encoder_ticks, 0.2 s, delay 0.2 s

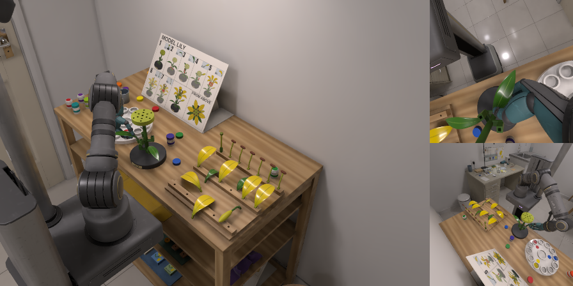R joints -46 52 16 66 -25 92 -49, 345 292 109, 21 -88 -42, -35 33 -88, 0, tips 14 34 102, 18 46 103, 4 45 100. Torso joints 591. Base. Camera -240 -737 1022, 54 55 -64, 71 -70 0
1522,2640,2226,2800,1760,3091,1495,0,14,34,102,18,46,103,4,45,100,591,0,0,2048

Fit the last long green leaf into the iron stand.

1533,2633,2227,2814,1760,3076,1483,0,14,44,98,17,40,101,4,42,99,591,0,0,2048
